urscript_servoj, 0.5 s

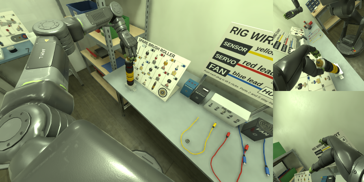R joints 153 25 145 128 112 96 85, 411 -297 438, 46 89 0, 82 -42 39, 96, tips 15 -12 123, 21 106 124, 4 106 125, -13 107 122, -28 104 102. L joints 100 52 -101 59 136 -97 -98, 481 355 266, -1 -4 -100, 28 96 -5, 45, tips 15 -17 124, 23 -76 126, 7 -77 125, -10 -41 66, -21 -39 59. Torso joints 386. Base. Head 31 52. Camera 56 40 622, 53 32 -79, 52 -85 0
servoj([2.6673, 0.4327, 2.5252, 2.2409, 1.9528, 1.6741, 1.4834]) # right
rq_move(0) # right
set_thumb([0.015, -0.012, 0.123]) # right
set_index([0.021, 0.106, 0.124]) # right
set_middle([0.004, 0.106, 0.125]) # right
set_ring([-0.013, 0.107, 0.122]) # right
set_little([-0.028, 0.104, 0.102]) # right
servoj([1.7419, 0.9124, -1.7550, 1.0229, 2.3692, -1.6968, -1.7086]) # left
rq_move(136) # left
set_thumb([0.015, -0.017, 0.124]) # left
set_index([0.023, -0.076, 0.126]) # left
set_middle([0.007, -0.077, 0.125]) # left
set_ring([-0.010, -0.041, 0.066]) # left
set_little([-0.021, -0.039, 0.059]) # left
set_torso([0.386])
set_base([0.000, 0.000, 0.0000])
set_head([0.5488, 0.9016])

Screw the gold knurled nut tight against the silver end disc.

servoj([2.6636, 0.4357, 2.5252, 2.2435, 1.9507, 1.6781, 1.4767]) # right
servoj([1.7678, 1.0561, -1.7629, 1.2246, 2.3474, -1.4385, -1.3921]) # left
rq_move(137) # left
set_middle([0.007, -0.076, 0.125]) # left
set_torso([0.388])
set_base([0.000, 0.000, 0.0001])
set_head([0.5515, 0.9009])
